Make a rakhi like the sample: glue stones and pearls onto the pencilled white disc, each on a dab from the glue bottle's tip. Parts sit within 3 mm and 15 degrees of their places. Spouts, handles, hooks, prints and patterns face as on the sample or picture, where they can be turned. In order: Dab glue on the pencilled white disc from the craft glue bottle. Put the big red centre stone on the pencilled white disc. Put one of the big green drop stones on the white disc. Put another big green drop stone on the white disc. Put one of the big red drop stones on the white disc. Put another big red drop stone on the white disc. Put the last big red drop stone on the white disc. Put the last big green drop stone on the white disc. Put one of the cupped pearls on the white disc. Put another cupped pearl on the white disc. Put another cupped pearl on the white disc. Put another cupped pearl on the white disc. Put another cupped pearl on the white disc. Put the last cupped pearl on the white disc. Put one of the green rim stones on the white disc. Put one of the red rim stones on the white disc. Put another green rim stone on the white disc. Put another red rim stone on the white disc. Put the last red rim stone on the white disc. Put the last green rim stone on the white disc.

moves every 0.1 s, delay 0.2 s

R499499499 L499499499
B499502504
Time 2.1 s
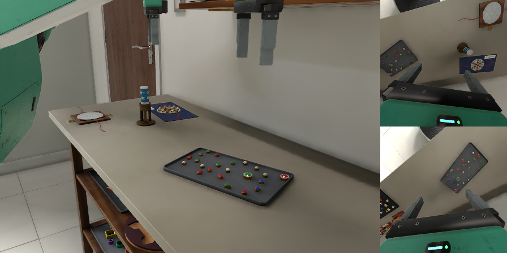C518 R526514403500600501483499599110e500472314 L470514509500600501483499599110e392478556

B496507513
B491514526
B485522540
R496498502 B481528552
B477533562
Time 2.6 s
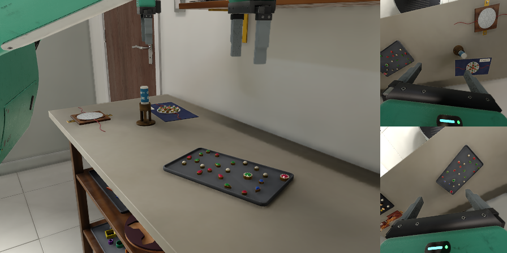C518 R523515413500600501479499598110e501472321 L462514516500600501479499598110e384478559

B474537570
B472540575
B471541579
B470541580
B470540579
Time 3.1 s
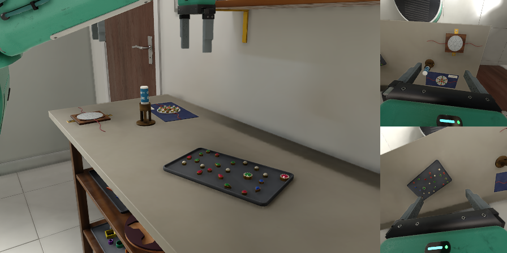C518 R498514461500600500456500590110e499472364 L414514548500600501456499590110e331478569

B473538573
B476535566
B479530557
B483525547
B488518535
